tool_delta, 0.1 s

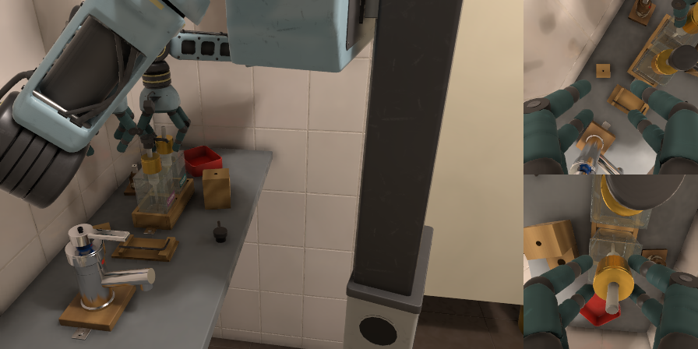R -227 406 928, 1 100 0, -100 1 4, 35, tips 18 -26 131, 19 26 131, -19 25 131, -19 -26 131. L -301 328 763, -21 94 26, 91 9 40, 39, tips 19 28 131, 19 -28 131, -19 -28 131, -19 28 131. Base. Camera 1376, -1 47 88, 100 2 0

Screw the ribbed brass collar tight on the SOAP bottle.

R501500499500500499501t500500500i500500500m500500500r500500500 L500500500500500500501t500500500i500500500m500500500r500500500 B500500500
